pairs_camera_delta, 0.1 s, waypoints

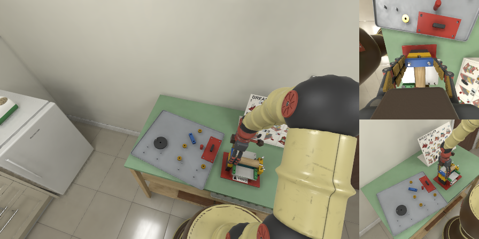R 291 190 893, 0 62 78, 26 -75 60, 79. Base. Camera 974, 0 -62 -79

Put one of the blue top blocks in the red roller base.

position x=+0 y=+0 z=+2 rotation rx=+0.0 ry=-0.3 rz=+0.4 grip=-9 | base forward=+0 left=+0 turn_left=+0.0
